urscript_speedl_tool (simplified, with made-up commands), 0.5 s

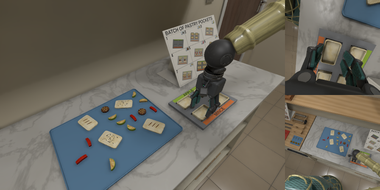R 226 446 434, -1 100 0, -59 -1 81, 63. Base. Camera 499, -4 65 76, 100 6 0

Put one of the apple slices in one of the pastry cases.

speedl(in_tool([0.111, 0.174, -0.024, 0.00, 0.00, 0.45]), a=5)
rq_move(113)
set_base([0.000, 0.000, 0.000])
